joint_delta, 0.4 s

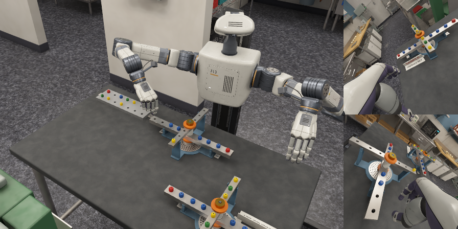R joints 118 65 -99 109 118 -66 -20, 489 -220 135, 2 2 -100, 47 88 2, 16, tips 15 25 125, 15 69 125, 7 43 74, -10 41 66, -22 39 59. L joints 96 64 -58 95 78 -95 27, 557 383 212, 0 0 -100, -100 0 0, 96, tips 15 12 123, 21 -106 124, 4 -106 125, -13 -107 122, -28 -104 102. Torso joints 544. Base. Camera 1465 308 971, -73 -32 -61, -41 91 2

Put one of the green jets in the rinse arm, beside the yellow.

R504702517597468440496499t500500500i500500500m500500500r500499500l501500500 L500500500500499499500500 B500500500
